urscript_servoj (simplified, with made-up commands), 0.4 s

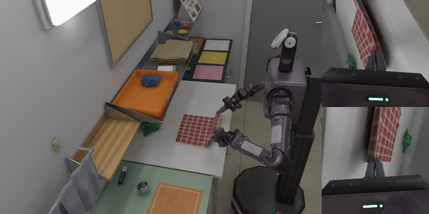R joints -30 43 -17 135 -5 -39 -58, 406 -128 66, 72 34 -61, 55 26 80, 2. L joints -7 72 -33 129 -14 -14 -38, 408 130 66, 54 -60 -59, -40 43 -81, 2. Torso joints 720. Base. Camera 258 1483 1324, 27 -76 -59, -96 -28 -8
right: servoj([-0.5204, 0.7539, -0.2981, 2.3583, -0.0937, -0.6728, -1.0178])
right: rq_move(250)
left: servoj([-0.1198, 1.2619, -0.5773, 2.2555, -0.2458, -0.2405, -0.6576])
left: rq_move(251)
set_torso([0.720])
set_base([0.000, 0.000, 0.0000])

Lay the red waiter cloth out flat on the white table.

right: servoj([-0.6359, 0.7497, -0.3688, 2.3345, 0.0686, -0.6184, -1.1625])
right: rq_move(246)
left: servoj([-0.2117, 1.2534, -0.6441, 2.2577, -0.1544, -0.2953, -0.7673])
left: rq_move(255)
